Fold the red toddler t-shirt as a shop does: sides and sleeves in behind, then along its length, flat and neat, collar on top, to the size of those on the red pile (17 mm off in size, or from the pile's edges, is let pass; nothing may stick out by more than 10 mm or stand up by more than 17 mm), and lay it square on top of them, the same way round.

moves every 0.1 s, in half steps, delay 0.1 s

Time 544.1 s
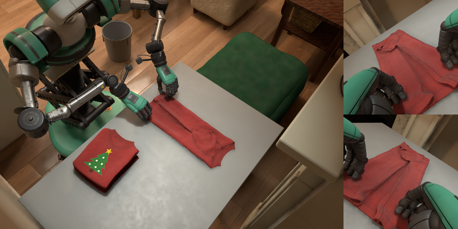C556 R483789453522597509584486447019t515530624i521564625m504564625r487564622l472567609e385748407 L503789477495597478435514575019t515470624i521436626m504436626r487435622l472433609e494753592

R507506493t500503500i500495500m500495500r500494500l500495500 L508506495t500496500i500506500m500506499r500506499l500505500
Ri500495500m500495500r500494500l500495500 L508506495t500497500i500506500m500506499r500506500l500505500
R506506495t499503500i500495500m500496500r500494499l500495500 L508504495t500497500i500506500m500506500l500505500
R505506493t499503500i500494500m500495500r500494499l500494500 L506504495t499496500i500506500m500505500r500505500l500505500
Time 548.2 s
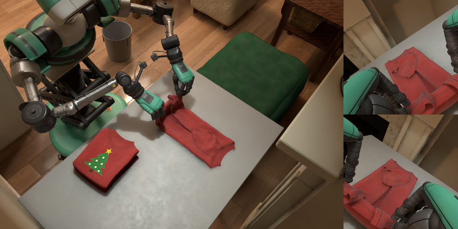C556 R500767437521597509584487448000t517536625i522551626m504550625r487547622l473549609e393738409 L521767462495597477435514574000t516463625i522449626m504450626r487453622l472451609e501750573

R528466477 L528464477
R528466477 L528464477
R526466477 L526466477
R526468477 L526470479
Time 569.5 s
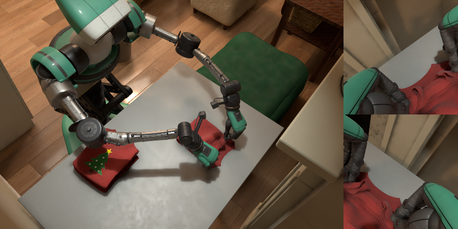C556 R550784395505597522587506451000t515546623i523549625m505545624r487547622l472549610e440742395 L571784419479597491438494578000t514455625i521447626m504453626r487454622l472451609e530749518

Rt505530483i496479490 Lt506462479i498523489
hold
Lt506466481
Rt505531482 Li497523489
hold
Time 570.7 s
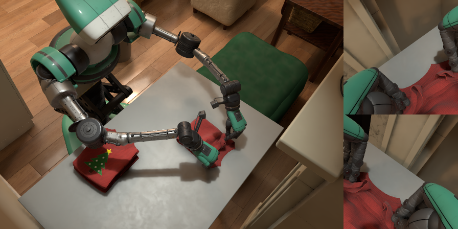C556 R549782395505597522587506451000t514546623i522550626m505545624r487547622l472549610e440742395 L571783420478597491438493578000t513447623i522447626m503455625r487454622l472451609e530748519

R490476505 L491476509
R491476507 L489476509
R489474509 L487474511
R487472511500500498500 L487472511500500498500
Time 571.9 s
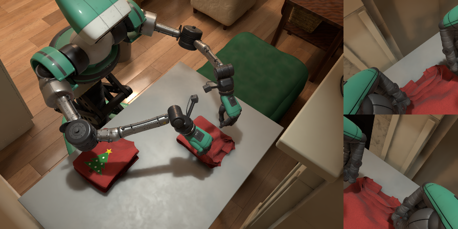C556 R541767402509598520586503450000t515545623i522553626m504549624r487551622l473553610e433737389 L562767427482598488437498577000t515451621i523447627m504454623r487450622l472447609e533746529

R489484509498500498500i499497499 L489484509500500498500
R492490505 L493488507t498503500
R496496502 Li500503499m499496502
Ri500498499 Lt498503500i500502499
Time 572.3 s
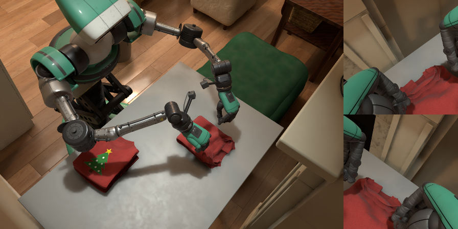C556 R540765403510598519586502450000t514543623i522552626m503550625r487551622l473553610e432736388 L561765428482598488437498578000t515452621i523447626m504454623r487450622l472447609e533746530

hold
Lt498503500
hold
R504500498t500499500i500501500m500502500r500502500l499502500 L504500496t498506501i500499500m498494502r500497500l500498500
R511502491t500489501i500510501m499511501r500509500l499509501 L511502491498500500500t497516503i501491502m499486503r500489501l498490501
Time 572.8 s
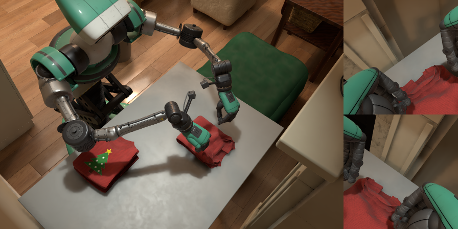C556 R540765403509598520586502450000t514543623i522552626m503550625r487551622l473553610e432736389 L561765428482598488437498578000t515453620i524447626m504454623r487450622l472447609e533746530

R517504486t500479501i501517501m500516501r500521501l499517500 L517506486t497526503i500480502m498476504r500484500l500482501
R518506484t500478501i500520500m501517500r501517500l500516500 L518506484t499524502i500480501m500483501r500483500l501482500
R518508484498500498500i499514499m501513499r501509499l501513499 L518508482500500498500t501515500i499486499m501487499r500490499l502488499
R520510482m501509499r500506499l501508499 L520508482t501506500i498494498m502493498r500492499l501493499
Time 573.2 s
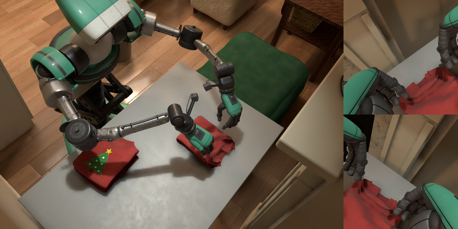C556 R544767399509598519586501450034t514521624i522572626m504569625r488570622l472571610e435736390 L565767424482598488437498578036t513480623i524427627m502430626r487431622l472427610e532746526

R522512482t501498500 L520510482498500498500t501501501i498499499
R522514482t501500500 L522512482t501500501m501498500
R522516482500502498500t501501500l500501500 L520516482
R522516484i500499500 L520518480
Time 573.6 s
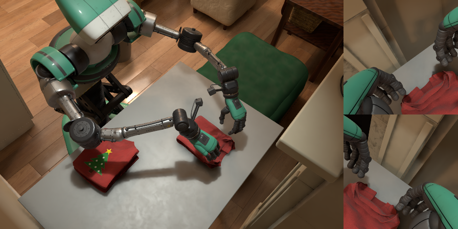C556 R548769396510598519586501450040t515519624i521574625m504574625r487574621l473576609e438737393 L569769421483598487437499578041t514481624i522425626m504426625r487426621l472424609e531745521

R520518482498500498500 L520520480498500498500i499500499
R522522482 L522522482t501499501i499501499m500501500
R520526482 L520526484
R519526486 L518528484
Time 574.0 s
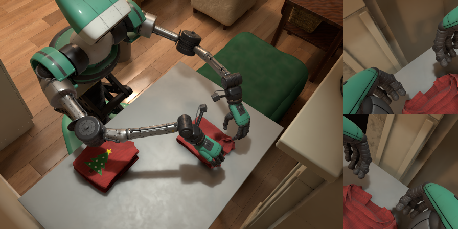C556 R552774392510598518586500450039t515520624i521573625m504574625r487574621l473576609e442739396 L574773417483598486437500578039t514481624i521426626m504426626r487426621l472424609e530746516

R513526487 L515528488
R509526493 L509526491
R506526495 L506526495
R504524498e502504502 L502524498e500502498
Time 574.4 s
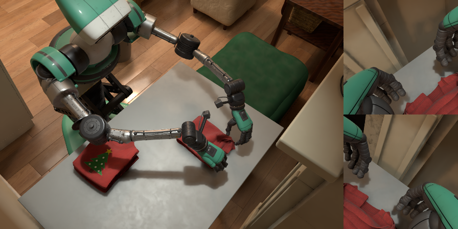C556 R555779390511598518586500450039t515520624i521573625m504574625r487574621l473576609e444741398 L576779414483598486437500578038t515480625i521426626m504427626r487426621l472424609e528747513

R502524498 L502522498
R500522500 L502522500
R500518500 L498520500
hold
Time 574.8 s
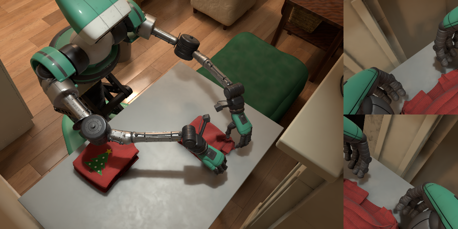C556 R555784390511598518586500450039t515520624i521573625m504574625r487574621l473576609e444742398 L577784414483598486437501578038t515480625i521426625m504427626r487426621l472424609e528748513

hold
R498498502
hold
hold
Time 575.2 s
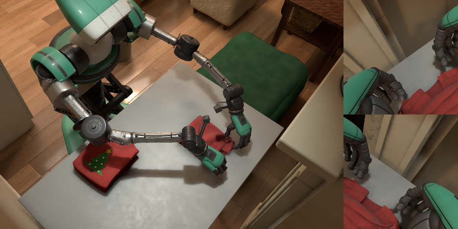C556 R555785390511598518586500450039t515520624i521573625m504574625r487574621l473576609e444742398 L577785414483598486437501578038t515480625i521426625m504427626r487426621l472424609e528748513

hold
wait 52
R500504500 L500504500502498500500
R500510500502502500500 L502508502
R500512500 L502512500
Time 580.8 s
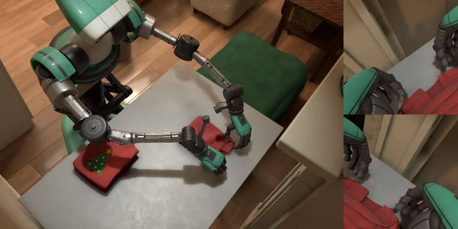C556 R555786390511598518586500449039t515520624i521573625m504574625r487574621l473576609e444743398 L577786414484598486436500577038t515480625i521426626m504427626r487426621l472424609e528748513

R500510500 L500510502
L498506500
hold
hold
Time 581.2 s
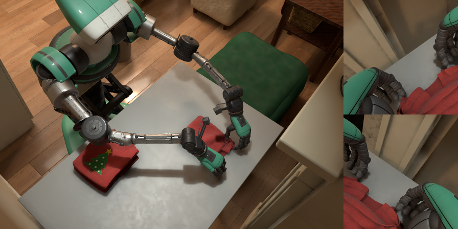C556 R555787390511598519586500449039t515520624i521573625m504574625r487574621l473576609e444743398 L577787414484598486436500577038t515480625i521426626m504427626r487426621l472424609e528749513

Rt500500501
hold
R498500500t500502500i500497500m500498500r500497500l500497500 Lt500497500i500503500m500503500r500502500l500502500
R496500502498498500500t500506500i500495500m500496500r500495500l500495500 L498498502t500494500i500505500m500506500r500504500l500504500
R494500503i500495500m500496500l500495500 L494500505500502498500i500505500l500505500
R492500505t500505500i500495500m500496500r500495500l500495500 L493500507t500495500i500505500m500506500r500504500l500505500
R493500507t500505500i500495500m500496500r500495500l500495500 L493500507t500495500i500505500m500506500r500504500l500505500
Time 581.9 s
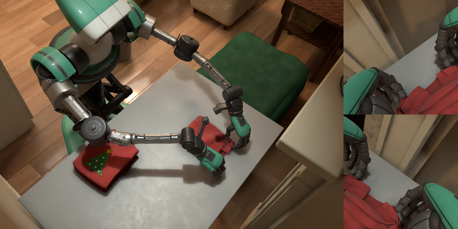C556 R555787390511598518586500450029t515525625i521568625m504570625r487570621l472571609e443744397 L576787415484598487437500578028t515475625i521431626m504432626r487430621l472428609e528750515

R493500507t500505500i500495500m500496500r500495500l500495500 L493500507502500502500t500495500i500506500m500506500r500504500l500505500
R493500507502500502500t500505500i500495500m500496500r500495500l500495500 L493500507t500495500i500506500m500506500r500504500l500505500
R492500505t500505500i500495500m500496500r500495500l500495500 L492498505502500502500t500495500i500506500m500506500r500504500l500505500
R492498505t500505500i500495500m500496500r500495500l500495500 L494498505t500495500i500506500m500506500r500504500l500506500
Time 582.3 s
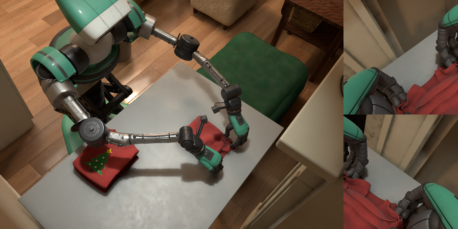C556 R553787391510598519586501450018t515531625i521562626m504565625r487563621l472565609e442744396 L575787416484598488437499578015t515469625i521438626m504439626r487435621l472434609e529750516

R494498505502498502500t500505500i500494500m500496500r500495500l500495500 L494498505500500502500t500495500i500506500m500506500r500504500l500506500
R494498505502498504500t500505500i500494500m500496500r500495500l500495500 L494498505502502504500t500495500i500506500m500506500r500504500l500506500
R496498504t500505500i500494500m500496501r500495500l500495500 L494498505t500494499i500507499m500506499r500504500l501506500
R496496504t500505499i500493499m500495500r500495500l500495500 Lt500493499i500508499m500507499r500504500l501506500
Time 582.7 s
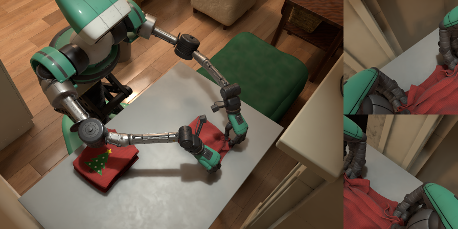C556 R552787392508598520587503451006t515537625i521555626m504560625r487556622l472558609e441744396 L574787417482598489438497578003t515464625i521445626m504447626r487441621l472443609e529750516

Rt500506500i500493499m500495500r500495500l500495500 L496500502t500493499i500507498m500507499r500504500l500506500
Ri500493498m500494499r500495500l501495500 L498500502t500497499m500503499r500505500l500506500
Rt500508499m500494499r500495500l501495500 Lt501482494i499511496m501506497r500509500
Rt500503498i499494498m500494499r500495500 Lt503468486i498517493m501509495r500508500
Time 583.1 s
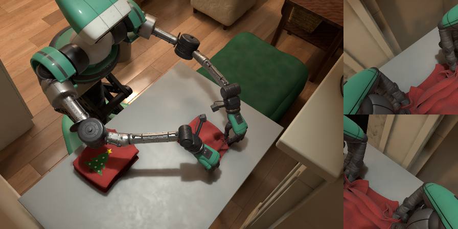C556 R552787393508598520587503450001t515538626i522552626m504555626r487550622l472551609e441744396 L573787417482598489438497578001t515465625i522448626m504450626r487447621l472450610e529750517

Ri499498499m500494499 Lt505459479i497522489m501512493
Rm500494499l500499500 Li498523489
Rm500494499
Rt502517495i499492497m500497498
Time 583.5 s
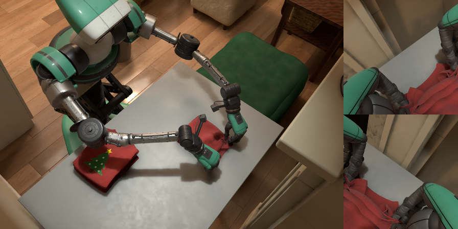C556 R552787393508598520587503450000t515536625i521552626m504551626r487547622l473549609e441744396 L573787417482598489438497578000t516463625i521448626m508449626r487453621l472451610e529750517

Rt503529488i498485494m501494496
Rt505539480i498479490m501491494
hold
hold
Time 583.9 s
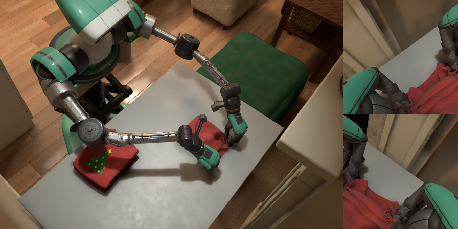C556 R552787393508598520587503450000t515539625i520552626m503550625r487547622l472549609e441744396 L573787417482598489438497578000t516463625i522448626m509449626r487453621l472451610e529750517

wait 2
R498492502t505537480i498477489 L498492502
R496486504 L496484502
R494480505m501490495 L494478505500498500500
R492478505502502500500 L494478505
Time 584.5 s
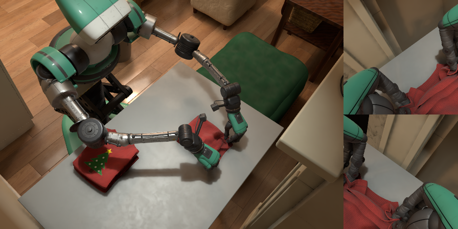C556 R551785393508598520587503450000t515541624i522552626m503550625r487547622l472549609e441743395 L573785418482598489438497578000t516463625i522448626m509449626r487453621l472451610e529749518

R493476507 L493476507
R493476509500500500500t506535481 L491474507
R491474509 L491474509
R487472509 L489474511
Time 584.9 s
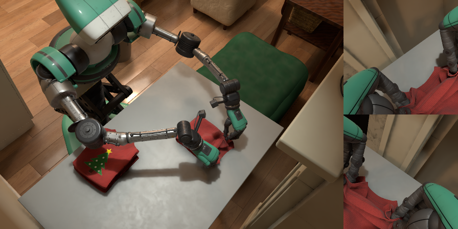C556 R550781394508598520586503450000t514542624i523552626m502549625r487547622l472549609e439741394 L571780419482598489437497578000t516463625i522448626m509449626r487453621l472451610e530748520

R485474510e489484489 L487472511
R487474511 L485472512
R487474511 L485474512
R485474514 L485476512
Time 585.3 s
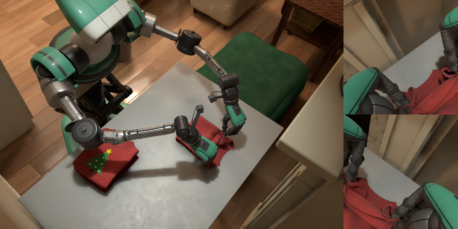C556 R547775396509598520586503450000t514543624i523552626m502549625r487547622l472549609e437739392 L569775421482598489437497577000t516463625i522448626m509449626r487453621l472451610e531747523

R485476514500500500500 L487476511498500500500
R487478511 L487476511
R487480509 L487480511
R487482509500500498500 L487482509
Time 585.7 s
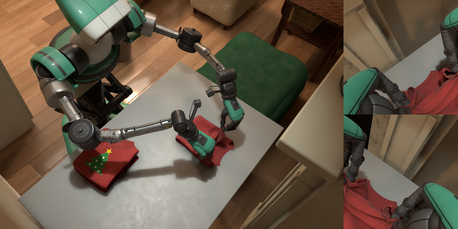C556 R544770399509598520586503450000t514543624i523552626m502549625r487547622l472549609e435738391 L566770424482598488437498577000t516463625i522448626m509449626r487453621l472451610e532747526

R489484509 L489484509500500500500e504492516
R489486509 L491486509
R493490507498500500500 L495490507
L498496502500500500500
